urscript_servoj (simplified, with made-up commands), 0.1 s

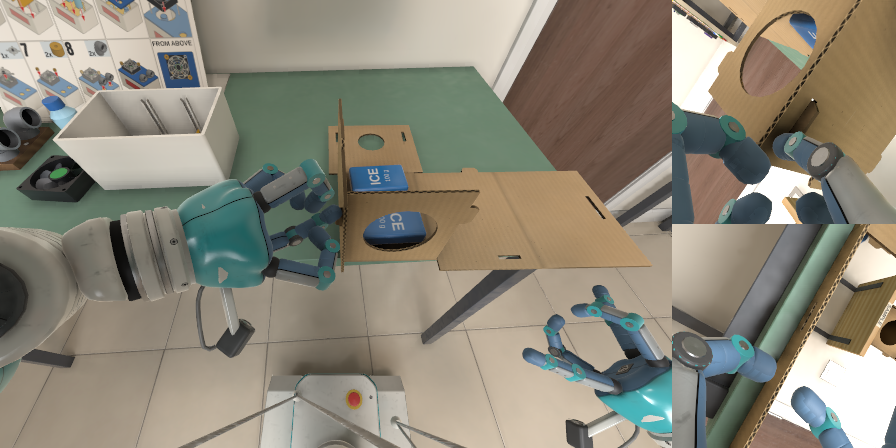R joints -31 23 -13 81 -17 49 38, 253 -294 -17, 88 47 0, 10 -18 98, 18, tips 0 -16 111, 96 0 108, 0 16 111, -93 0 111. L joints -18 8 -32 122 -136 44 125, 305 5 123, 49 -81 -31, -4 34 -94, 6, tips 0 0 123, 19 0 91, 0 -19 91, -19 0 91. Torso joints 539. Base. Head 0 54. Camera 148 0 323, 58 0 -81, 0 -100 0
right: servoj([-0.5438, 0.3985, -0.2313, 1.4224, -0.3021, 0.8624, 0.6699])
right: rq_move(219)
right: set_thumb([0.000, -0.016, 0.111])
right: set_index([0.096, 0.000, 0.108])
right: set_middle([0.000, 0.016, 0.111])
right: set_ring([-0.093, 0.000, 0.111])
left: servoj([-0.3084, 0.1434, -0.5531, 2.1359, -2.3748, 0.7731, 2.1737])
left: rq_move(242)
left: set_thumb([0.000, 0.000, 0.123])
left: set_index([0.019, 0.000, 0.091])
left: set_middle([0.000, -0.019, 0.091])
left: set_ring([-0.019, 0.000, 0.091])
set_torso([0.539])
set_base([0.000, 0.000, 0.0000])
set_head([0.0011, 0.9488])

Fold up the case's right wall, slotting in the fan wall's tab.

right: servoj([-0.5400, 0.3953, -0.2308, 1.4123, -0.3011, 0.8719, 0.6663])
right: set_thumb([0.000, -0.015, 0.111])
right: set_index([0.096, 0.000, 0.109])
right: set_middle([0.000, 0.015, 0.110])
right: set_ring([-0.096, 0.000, 0.108])
left: set_index([0.018, 0.000, 0.092])
left: set_middle([0.000, -0.020, 0.091])
set_head([0.0026, 0.9488])
